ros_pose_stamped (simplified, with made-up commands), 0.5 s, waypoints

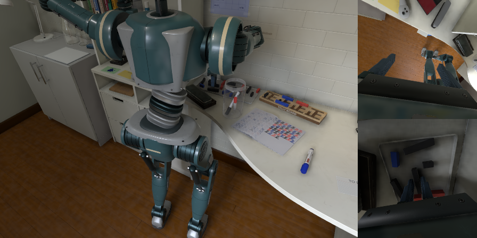R 518 -53 23, 0 0 -100, 100 -6 0, 19. L 313 337 354, 0 0 -100, 0 -100 0, 110. Base. Camera -684 -364 756, 71 33 -63, 38 -92 -5
right_pose: {position: {x: 0.5181, y: -0.0534, z: 0.0233}, orientation: {x: 0.730, y: 0.684, z: -0.001, w: 0.000}}
right_gripper: {position: 0.0194}
left_pose: {position: {x: 0.3131, y: 0.3372, z: 0.3545}, orientation: {x: 1.000, y: 0.000, z: 0.000, w: 0.000}}
left_gripper: {position: 0.1100}
base: {forward: 0.0000, left: 0.0000, turn_left: 0.000}

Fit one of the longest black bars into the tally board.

right_pose: {position: {x: 0.5181, y: -0.0533, z: 0.0263}, orientation: {x: 0.730, y: 0.684, z: -0.001, w: 0.000}}
right_gripper: {position: 0.0000}
base: {forward: 0.0000, left: 0.0001, turn_left: 0.000}
